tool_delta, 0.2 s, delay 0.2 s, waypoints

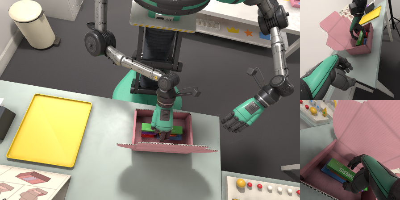R 125 711 207, 0 100 0, -5 0 -100, 49, tips 15 15 124, 24 78 125, 6 79 126, -10 41 62, -21 39 56. L 387 673 239, -11 99 -9, 80 14 59, 26, tips 15 -26 125, 21 -68 125, 4 -67 126, -12 -67 121, -27 -70 109. Base. Camera 1524, 9 90 42, 99 -10 0

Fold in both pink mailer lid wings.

R500499499500500500501t500499500i500500500m500500500r500500501l500500502 L500500501500500500501t500499500i500500500m500499500r500500500l500499500 B500500500
